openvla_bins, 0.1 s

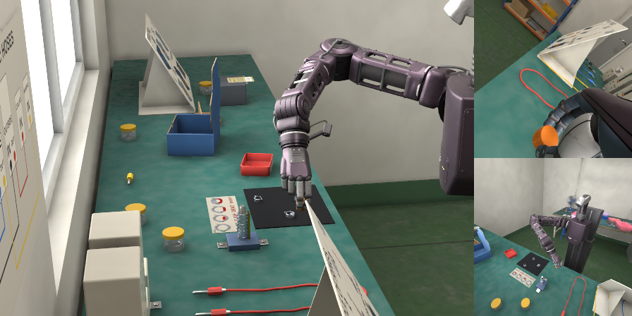R 140 94 1661, 2 93 37, 3 37 -93, 18, tips 13 23 104, 20 55 105, 4 53 105, -8 36 47, -18 35 43. Base. Camera 819, -2 -93 -37

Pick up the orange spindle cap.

109 122 131 128 128 128 11 128 128 128 128 128 128 128 128 128 128 128 128 128 128 128 128 128 128
